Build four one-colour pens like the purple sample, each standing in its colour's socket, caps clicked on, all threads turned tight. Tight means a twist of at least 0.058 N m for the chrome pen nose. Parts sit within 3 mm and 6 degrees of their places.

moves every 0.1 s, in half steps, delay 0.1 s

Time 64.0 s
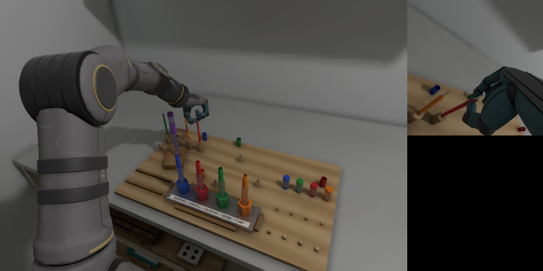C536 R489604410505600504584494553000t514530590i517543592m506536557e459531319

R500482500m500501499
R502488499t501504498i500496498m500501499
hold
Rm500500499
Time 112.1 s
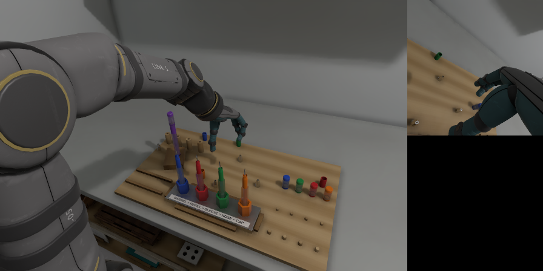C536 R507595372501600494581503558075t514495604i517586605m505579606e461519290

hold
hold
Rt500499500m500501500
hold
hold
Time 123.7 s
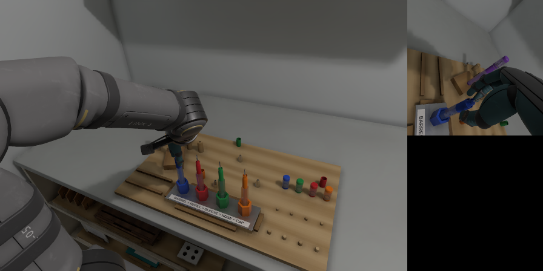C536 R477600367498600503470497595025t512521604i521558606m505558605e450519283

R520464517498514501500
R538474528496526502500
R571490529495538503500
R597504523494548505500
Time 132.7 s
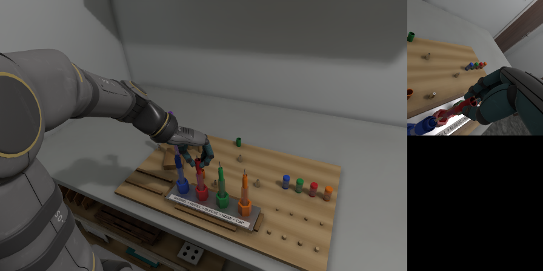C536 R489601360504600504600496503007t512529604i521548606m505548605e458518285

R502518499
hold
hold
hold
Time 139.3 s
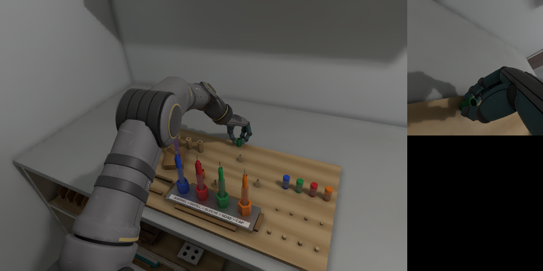C536 R519628415500600500598500522009t512527605i521549606m505550606e475553336

Rt501509497i499495498m500498498
Rt501511497
R502496499
R501482497500502500500m500497499
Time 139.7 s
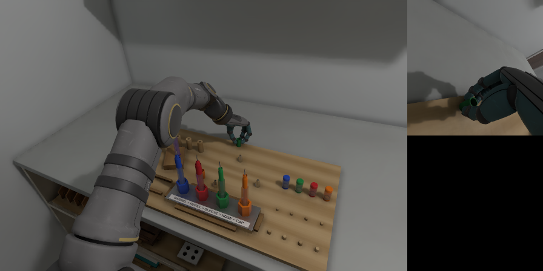C536 R519629415500600500598500522008t512529604i521548606m505550605e475553336

R498464492
R493450472500504500500i498495499m500496499
R487442448500504500500
R480436425500506500500
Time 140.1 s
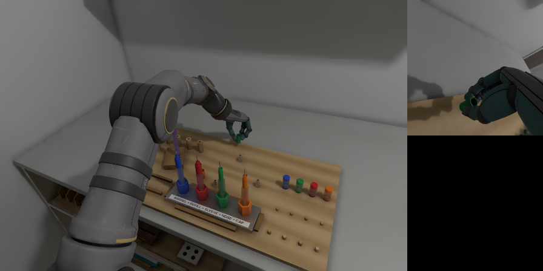C536 R518622412500600500598500520008t512529604i520548606m505551605e475549334

R476430407500508500500t502510497i499493497m500495497
R473430397499510498500
R473430393499510498500t502511496m500494497
R470432392499508498500
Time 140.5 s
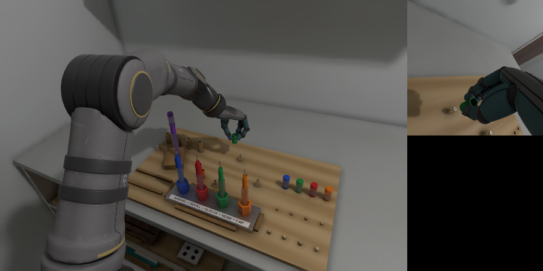C536 R513609395501600501599499515007t512529604i521547605m506550605e470533320

R470434392499508498500m499495498
R470436390497508499500
R471438389497510499500
R472442391498510501500
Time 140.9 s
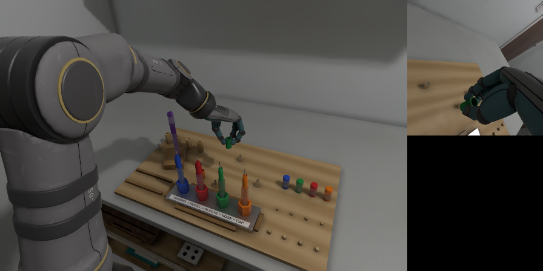C536 R507597374502600501599498510007t512529604i521547605m505550605e463521301

R473448397498510501500
R478464415497508499500
R484480437
R491492464
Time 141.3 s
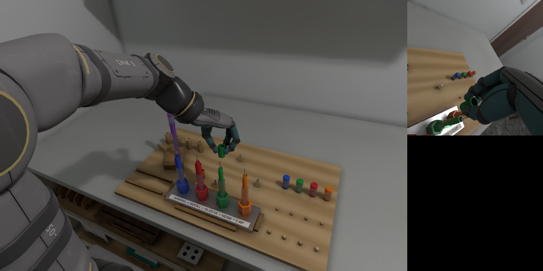C536 R502588356503600501600497505007t512529604i521547605m505550605e458518281

hold
hold
hold
hold
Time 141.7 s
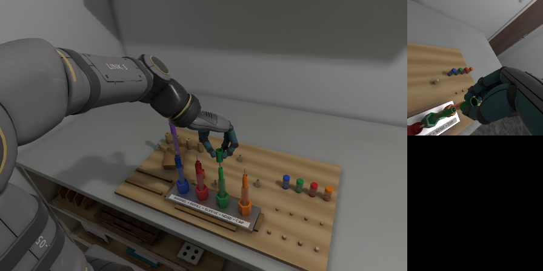C536 R502588353503600500600497504007t512529604i521547605m505550605e456518277

hold
R503500501
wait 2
R502512504506500499500
R502524504511500499500
R501532502511500499500
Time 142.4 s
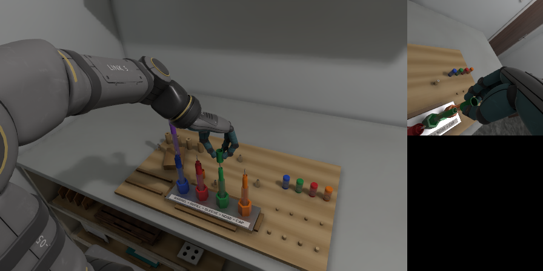C536 R502589354504600502600496504007t512529604i521547605m505550605e456518277

R502534499
R503534501
R501534502
R501534502
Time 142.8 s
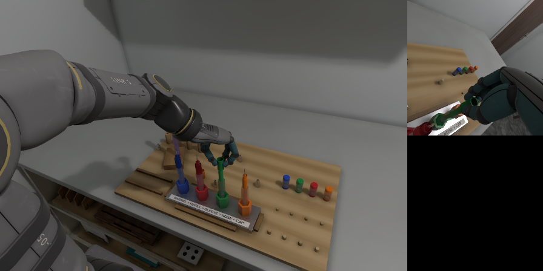C536 R502595354504600506600496504007t512529604i521547605m505550605e456518277

R500534500
R502532499t503511497i498494498
R502528499
hold
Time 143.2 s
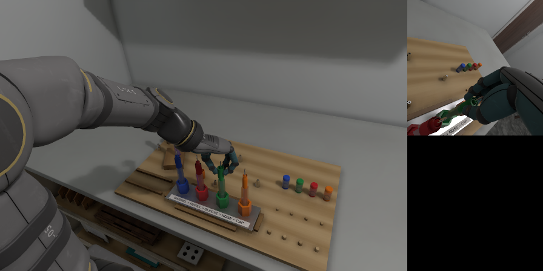C536 R502602354504600505600496504007t512529604i521547605m505550605e457518280

R501506502
hold
hold
R502500499
Rt501508498i499495498m500496499
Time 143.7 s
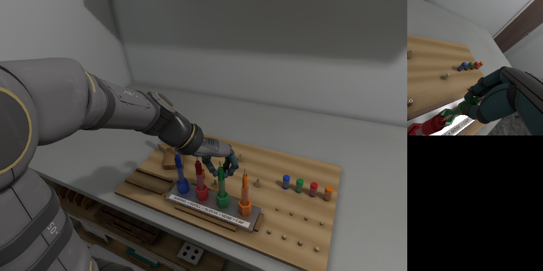C536 R502603354504600506600496504007t513529604i521548606m505550605e457518282

Rt500503499i499498499m500499499
Rt500499500i500501500m500501500
Rt500499500i500502500m500502500
Rt501499500i500502500m500502500
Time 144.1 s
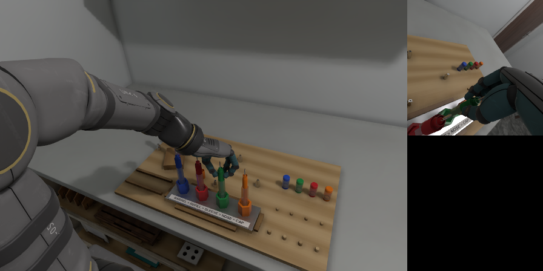C536 R502603354504600506600496504010t512528605i521549606m505551605e457518282

Rt501498500i500502500m500502500
Rt501494500i500507500m500506500
Rt500493500i500508500m500507500
Rt500495500m500505501
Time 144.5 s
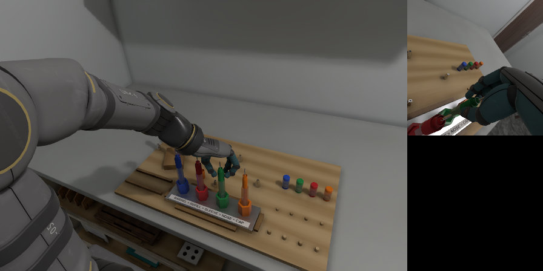C536 R502603354504600506600496504017t513525605i521553606m505555605e457518282

Rm501501501
Rt500499500m501500500
Ri499500500
R501496502
R500480500
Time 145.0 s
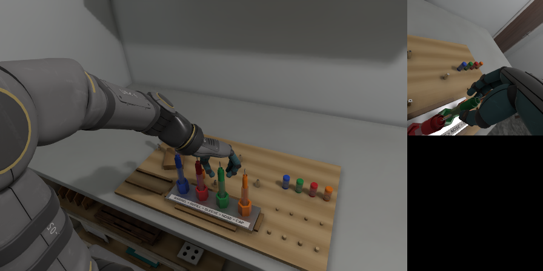C536 R502603354504600506600496504025t513521605i520558606m506558605e457518282

R500462500
R501452502498494501500
R503456505496486502500
R502476521496464504500
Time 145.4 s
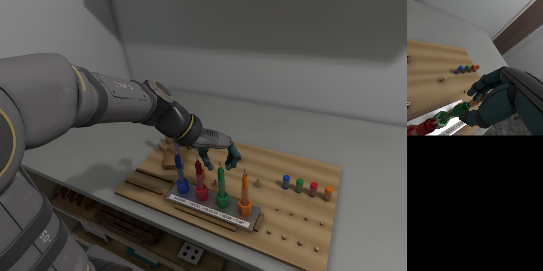C536 R502596354503600505600496506025t513521605i520558606m506558605e457518279

R501496538490444507500
R500512549487428511500
R501522551487422513500
R499526552487418515500
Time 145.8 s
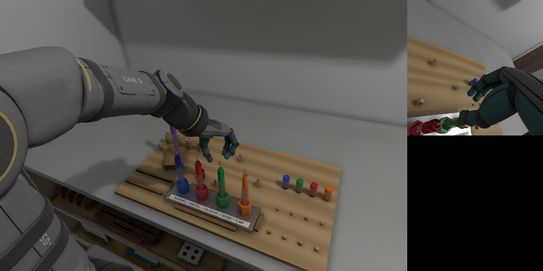C536 R501597362496600497588505547025t513521605i520558606m506558605e458518280

R498530550488416517500
R496532549492416515500
R495534547498416514500
R493534544505416511500
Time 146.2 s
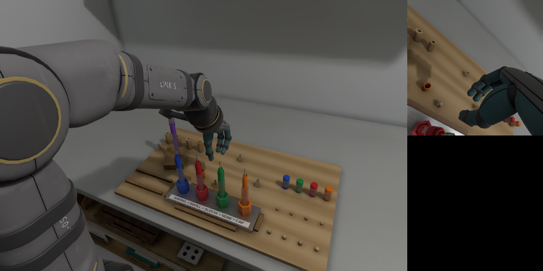C536 R500602369490599487556516581025t513521605i520558606m506558605e461518287

R492536542511416508500
R487538540514416506500
R482540536517414503500
R477540530518414500500
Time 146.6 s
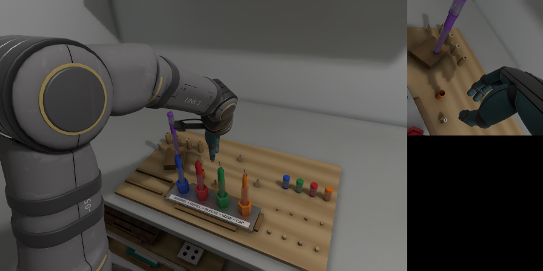C536 R498609377492599488505512599025t513521605i520558606m506558605e466521298

R474540524519416497500
R470540515516420496500
R470538506515426495500
R475530499510442497500
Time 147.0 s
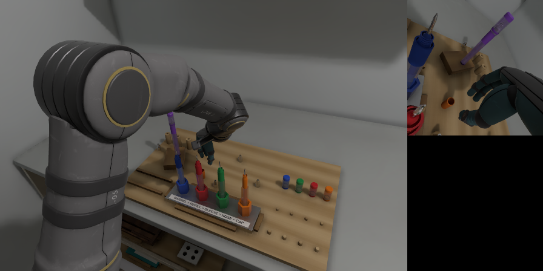C536 R493616382498600496453502588025t513521605i520558606m506558605e473525306

R482518496505458497500
R489508496502478499500
hold
hold
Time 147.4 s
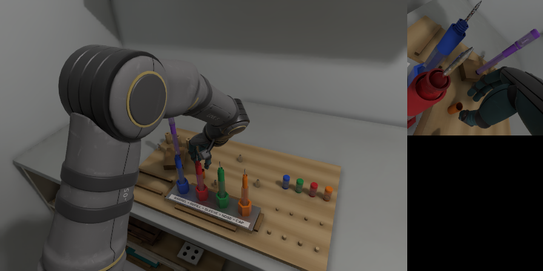C536 R489620381500600500433500574025t513521605i520558606m506558605e476528309

R502500499
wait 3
R500518500
R499536498500498500500
R499546498
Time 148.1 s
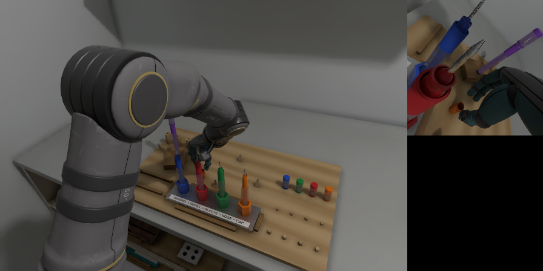C536 R489623381500600500433500574025t513521605i520558606m506558605e477529311

R500542500
R500528500
hold
hold
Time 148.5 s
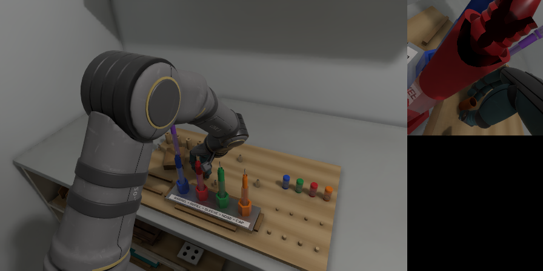C536 R489629381500600500433500574025t513521605i520558606m506558605e479531313

hold
Rt500503500i500497500m500498500
Rt500506500i500494500m500496500
Rm500496500
Rt500505500i500494500m500495500
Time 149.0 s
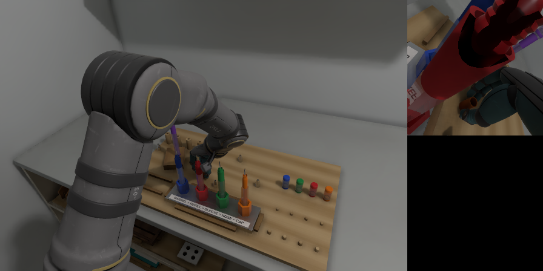C536 R489629381500600500433500574017t513525605i520554606m506555605e479531313

Rt500505500i500494500m500495500
Rt500505500i500494500
Rt500500499i500499499m500495500
Rt500500499m500497500
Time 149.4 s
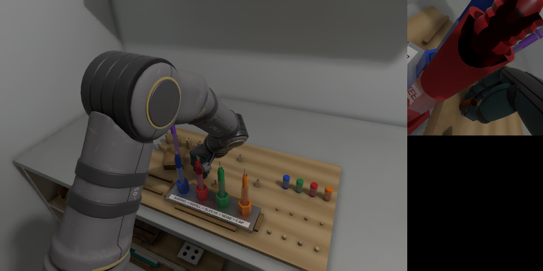C536 R489629381500600500433500574010t513528605i520550606m506551605e479531313

Rt500506498i500496498m500499499
Rt501512497i499494499m499498499
R500496500t501511497
R502478499t501509498m500497499
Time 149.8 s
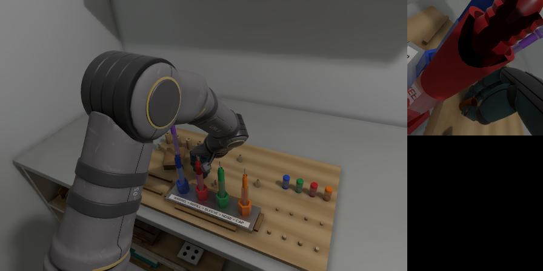C536 R489629381500600500433500574008t513529604i520549606m505551605e479531313

R503456496i499494498m500496498
R511432486500498500500
R521414471501496502500
R536408455503496501500
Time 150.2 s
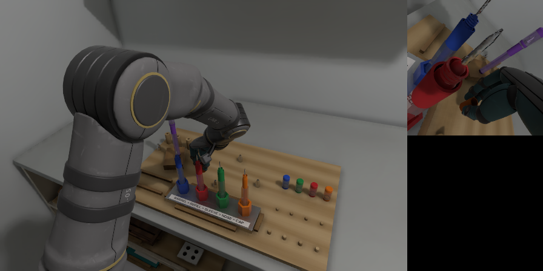C536 R491617379500600500432500573008t512529605i520548605m505550605e476527307

R543410443501496502500t502510497
R549416433501494502500t502511497i498494498m500496498
R554422428501494502500m500495498
R558428424501494502500
